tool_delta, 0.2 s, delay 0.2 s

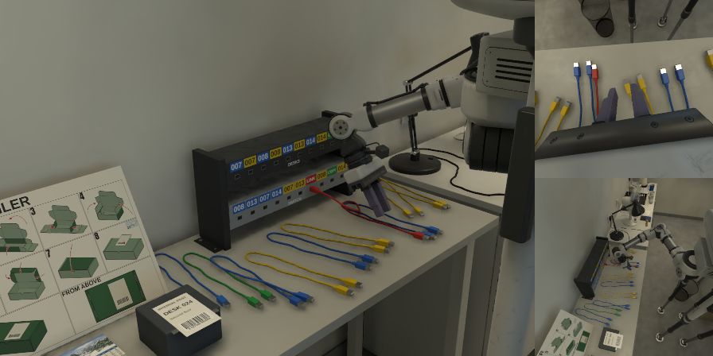R 258 605 1257, 40 86 -32, -62 -1 -79, 24. Camera 1457, -1 38 93, 100 3 0

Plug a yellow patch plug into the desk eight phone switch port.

R486505531510509487500
